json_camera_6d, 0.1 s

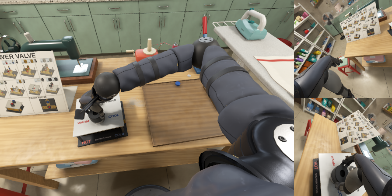R -210 62 555, 0 64 77, -89 -36 30, 49, tips 15 13 124, 24 78 125, 6 77 125, -10 43 56, -22 42 51. L -524 257 148, 0 64 76, 65 58 -49, 96, tips 15 12 123, 21 -106 124, 4 -106 125, -13 -107 122, -28 -104 102. Base. Head -30 50. Camera 592, 0 -64 -77
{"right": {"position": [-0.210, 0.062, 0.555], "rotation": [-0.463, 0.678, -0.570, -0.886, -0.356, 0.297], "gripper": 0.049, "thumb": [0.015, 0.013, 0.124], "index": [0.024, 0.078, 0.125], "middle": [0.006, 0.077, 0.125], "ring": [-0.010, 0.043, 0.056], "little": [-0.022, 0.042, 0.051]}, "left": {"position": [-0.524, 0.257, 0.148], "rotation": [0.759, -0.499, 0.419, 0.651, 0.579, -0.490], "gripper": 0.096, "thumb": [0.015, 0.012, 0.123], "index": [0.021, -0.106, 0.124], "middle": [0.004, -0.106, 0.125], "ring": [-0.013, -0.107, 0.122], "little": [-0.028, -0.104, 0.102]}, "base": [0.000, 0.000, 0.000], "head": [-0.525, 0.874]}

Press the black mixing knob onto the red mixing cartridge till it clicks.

{"right": {"position": [-0.211, 0.065, 0.558], "rotation": [-0.463, 0.678, -0.570, -0.886, -0.356, 0.296], "gripper": 0.034, "thumb": [0.019, 0.055, 0.111], "index": [0.021, 0.054, 0.120], "middle": [0.005, 0.056, 0.118], "ring": [-0.011, 0.042, 0.056], "little": [-0.021, 0.041, 0.052]}, "left": {"position": [-0.524, 0.257, 0.148], "rotation": [0.759, -0.499, 0.419, 0.651, 0.579, -0.490], "gripper": 0.096, "thumb": [0.015, 0.012, 0.123], "index": [0.021, -0.106, 0.124], "middle": [0.004, -0.106, 0.125], "ring": [-0.013, -0.107, 0.122], "little": [-0.028, -0.104, 0.102]}, "base": [0.000, 0.000, 0.000], "head": [-0.524, 0.874]}
